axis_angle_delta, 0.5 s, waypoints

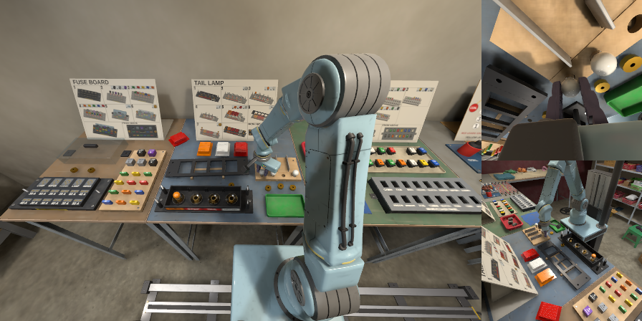R 461 111 42, 0 0 -100, -57 -82 0, 24. Base. Camera 18 186 616, 66 1 -76, 2 -100 0

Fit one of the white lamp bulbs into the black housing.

position: -0.8 1.6 7.5; rotation: 0.00 0.10 1.00 4.0; gripper: 1.4
